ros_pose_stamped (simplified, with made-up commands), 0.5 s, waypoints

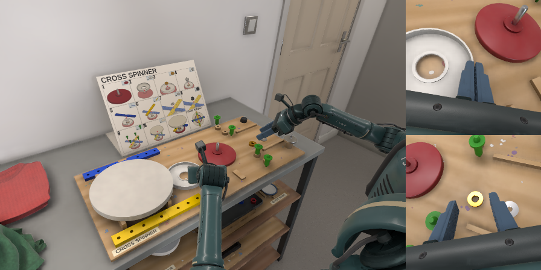R 575 -178 74, 62 32 -71, 46 -89 0, 47. L 572 114 35, 67 -44 -60, -55 -83 0, 1. Base. Camera 92 531 588, 64 -54 -54, -63 -77 3
right_pose: {position: {x: 0.5754, y: -0.1777, z: 0.0737}, orientation: {x: -0.899, y: -0.218, z: -0.368, w: 0.091}}
right_gripper: {position: 0.0465}
left_pose: {position: {x: 0.5723, y: 0.1142, z: 0.0351}, orientation: {x: 0.856, y: -0.256, z: 0.430, w: 0.131}}
left_gripper: {position: 0.0012}
base: {forward: 0.0000, left: 0.0000, turn_left: 0.000}

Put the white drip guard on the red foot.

right_pose: {position: {x: 0.5756, y: -0.1781, z: 0.0733}, orientation: {x: -0.900, y: -0.214, z: -0.369, w: 0.089}}
left_pose: {position: {x: 0.5640, y: 0.0565, z: 0.0951}, orientation: {x: 0.855, y: -0.259, z: 0.429, w: 0.132}}
left_gripper: {position: 0.0046}
base: {forward: 0.0001, left: 0.0005, turn_left: 0.000}
